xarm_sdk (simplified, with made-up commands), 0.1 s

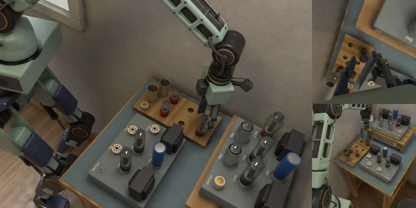R 641 -27 107, 1 1 -100, 36 -93 0, 61. Base. Camera 545 -605 833, -7 63 -78, 97 21 8
arm.set_servo_cartesian([640.8, -27.4, 106.7, -179.8, -0.6, 21.3])
arm.set_gripper_position(376)
base.move(0.0, 0.0, 0.0)

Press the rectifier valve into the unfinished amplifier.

arm.set_servo_cartesian([640.8, -27.4, 84.7, -179.8, -0.6, 21.4])
base.move(-0.2, -0.2, 0.0)
